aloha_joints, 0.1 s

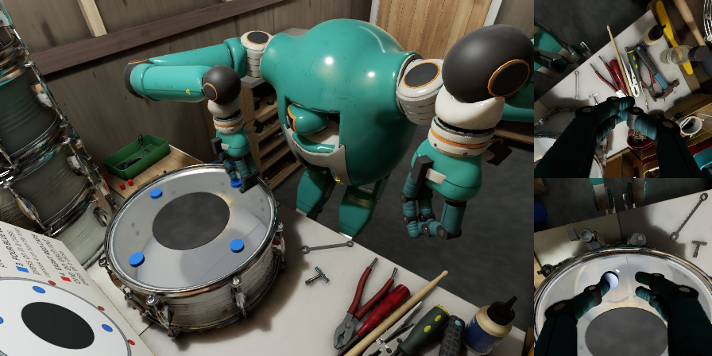R joints 107 48 -62 121 97 -98 16, 376 -45 929, -1 0 -100, 15 99 0, 34, tips 0 -27 145, 12 24 146, -12 25 146. L joints 84 106 -36 123 -65 100 99, 370 349 1028, 1 1 -100, 61 80 1, 0, tips 0 -1 139, 12 7 141, -12 0 145. Torso joints 404. Base. Camera 718 385 1378, -55 -54 -64, -65 75 -7
[1.469, 1.853, -0.620, 2.140, -1.133, 1.752, 1.726, 0.00, 0.000, -0.001, 0.139, 0.012, 0.007, 0.141, -0.012, 0.000, 0.145, 1.860, 0.830, -1.085, 2.112, 1.685, -1.710, 0.275, 0.27, 0.000, -0.027, 0.145, 0.012, 0.024, 0.146, -0.012, 0.025, 0.146, 0.404, 0.000, 0.000, 0.000]

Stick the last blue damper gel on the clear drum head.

[1.469, 1.851, -0.621, 2.138, -1.135, 1.753, 1.725, 0.00, 0.000, 0.007, 0.142, 0.012, -0.006, 0.147, -0.012, -0.007, 0.148, 1.850, 0.820, -1.097, 2.106, 1.664, -1.701, 0.274, 0.27, 0.000, -0.027, 0.145, 0.012, 0.025, 0.146, -0.012, 0.024, 0.146, 0.404, 0.000, 0.000, 0.000]
